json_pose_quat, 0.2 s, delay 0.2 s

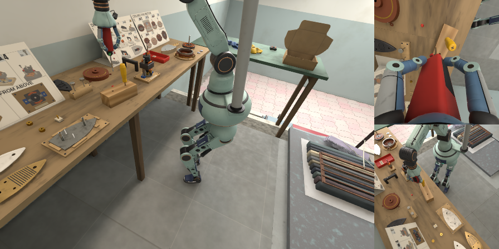R 541 69 1099, 0 0 -100, -72 69 0, 39, tips 0 -31 146, 21 12 146, -23 15 146. Base. Camera 193 950 1412, -7 -75 -66, -99 0 10
{"arm": {"position": [0.541, 0.069, 1.099], "rotation": [0.001, 0.392, -0.920, 0.000], "gripper": 0.039, "thumb": [0.000, -0.031, 0.146], "index": [0.021, 0.012, 0.146], "middle": [-0.023, 0.015, 0.146]}, "base": [0.000, 0.000, 0.000]}

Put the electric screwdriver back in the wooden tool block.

{"arm": {"position": [0.542, 0.133, 1.055], "rotation": [0.000, 0.457, -0.890, -0.001], "gripper": 0.024, "thumb": [0.000, -0.006, 0.135], "index": [-0.010, -0.005, 0.126], "middle": [0.008, -0.005, 0.126]}}
